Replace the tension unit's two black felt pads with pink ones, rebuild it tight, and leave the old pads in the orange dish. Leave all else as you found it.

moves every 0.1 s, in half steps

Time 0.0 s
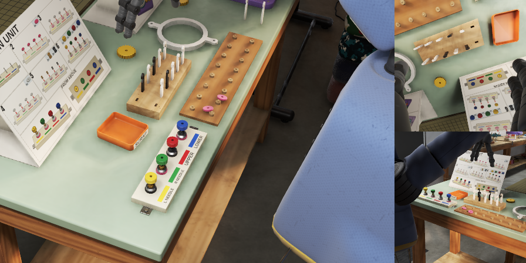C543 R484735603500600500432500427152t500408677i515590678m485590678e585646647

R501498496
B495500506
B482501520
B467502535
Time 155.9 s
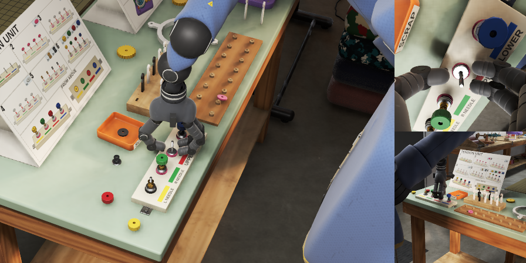C543 R501795543500600500600500502029t500474659i515525660m485525660e561656619

R501438496
R497434497500502500500
R472440494500512500500
R441452487500524500500
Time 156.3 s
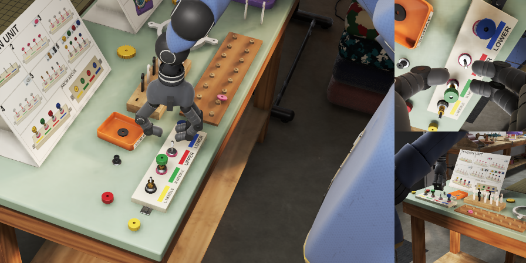C543 R497781542500600500600500497029t500474659i515525660m485525660e566649618

R407474482501532498500e457506453
R387496479501536498500
R385520478502538501500
R400538482501536503500
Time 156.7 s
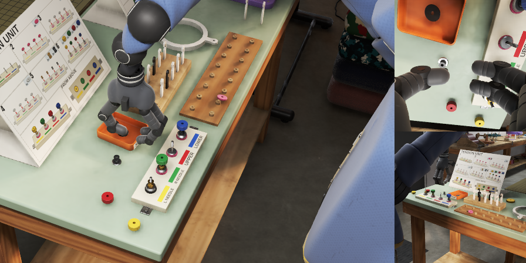C543 R475781539501600500596499471029t500474659i515525660m485525660e554653607

R431544486501522503500
R460540492501510503500
R485524495
hold
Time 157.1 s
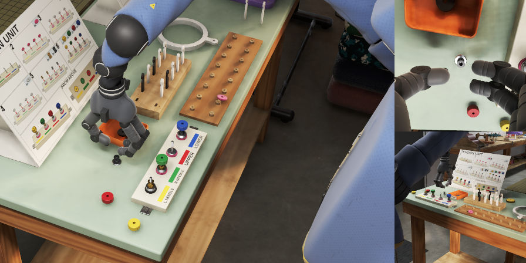C543 R467788537501600500593499463029t500474659i515525660m485525660e546661603

hold
R501498498
hold
hold
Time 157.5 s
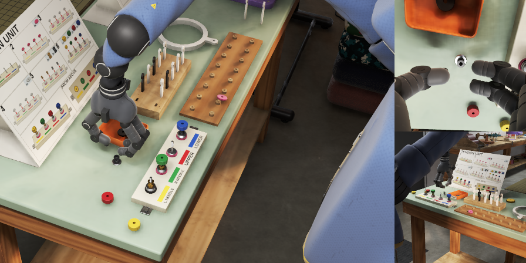C543 R467788537500600500593500464029t500474659i515525660m485525660e546661603

R501516498
R501534498e487520500
R501548498
R501550496
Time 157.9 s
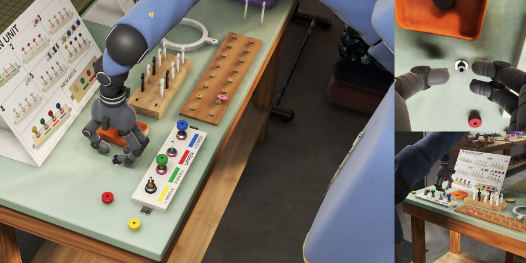C543 R467795537500600500593500463029t500474659i515525660m485525660e544664603

R503544497
R501530496
R501514496
hold
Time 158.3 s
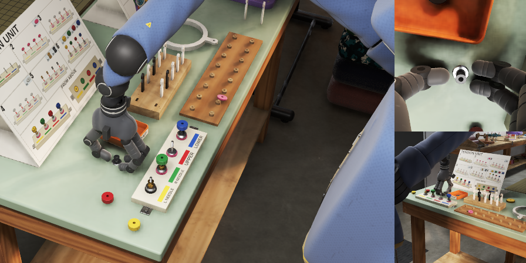C543 R467802537500600500593500464029t500474659i515525660m485525660e542669603

hold
Rt500504500i500496500m500496500
Rt500512500i500489500m500488500
Rt500501499i500499499m500499499
R501498498t500501500i500498500m500498500
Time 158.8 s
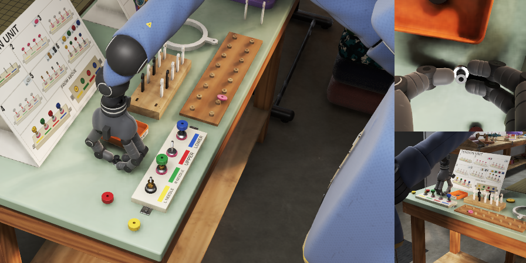C543 R467802537500600500593500464015t500481659i515518660m485518660e542669603

Rt500497500i500499500m500499500
Rt500501500i500496500m500496500
Rt500502500i500497500m500497500
Rt500505500i500495500m500496500
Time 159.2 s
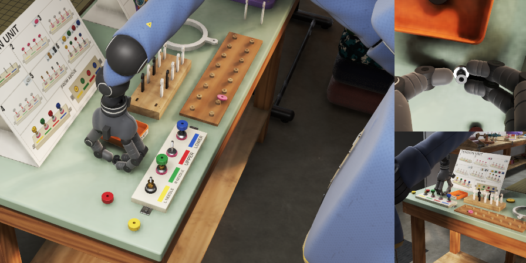C543 R467802537500600500593500464015t500479658i515517660m485517660e542669603

Rt500505500
Rt500504500
Rt500501499i500499499m500499499
Rt500502498i500497498m500497498
Rt500504497i500496497m500496497
hold
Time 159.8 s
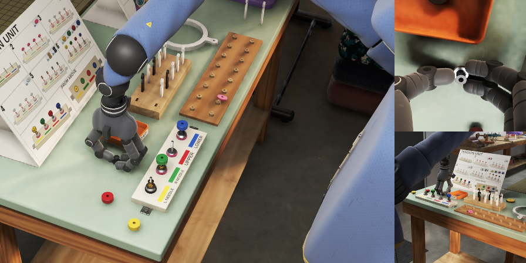C543 R467802537500600500593500464012t500481659i515515660m485515660e542669603

Rt500505498i500495498m500495498
hold
hold
R501482498
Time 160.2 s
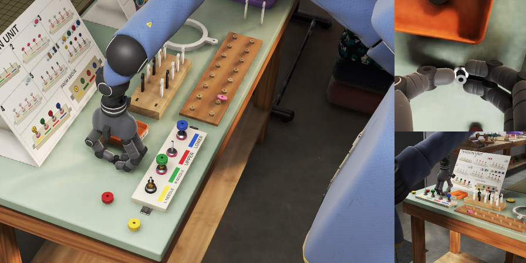C543 R467802537500600500593500464012t500481659i515515661m485515660e542669603

R501464498
R501450498
R503444497e515470495
R507436498500508500500e520464497
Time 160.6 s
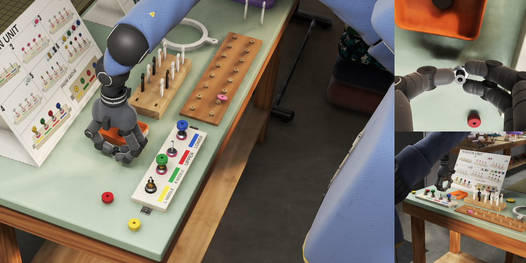C543 R467793537500600500593500463011t500481659i515515660m485515660e545663603

R517430500500516500500
R542432502500520500500
R566438506501522498500
R586450509501524498500
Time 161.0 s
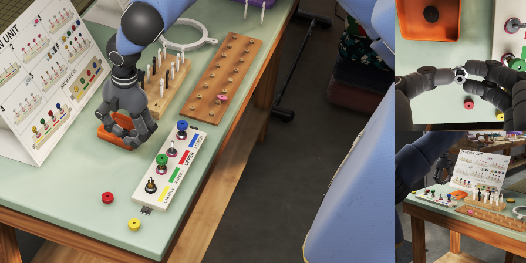C543 R475779538499600500587500451011t500481659i515515660m485515660e553655608

R597464509501526498500
R600478510501526498500e551488552
R595488508501524498500e547492547
R576494506499520497500e535496538
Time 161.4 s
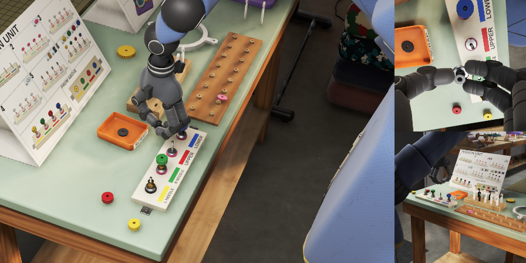C543 R495774541499600500577501436011t500481659i515515660m485515660e565652619

R554496502499514497500e523502530
R530498500
R511500498501502498500
hold
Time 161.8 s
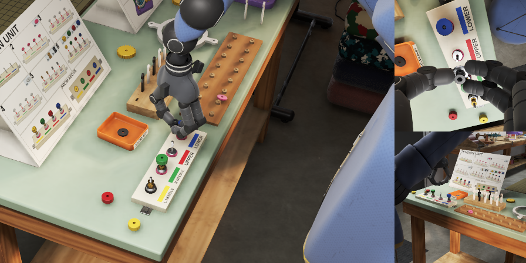C543 R503774542499600500572501431011t500481659i515515660m485515660e568651623

R499498496501500498500
hold
hold
R497526501
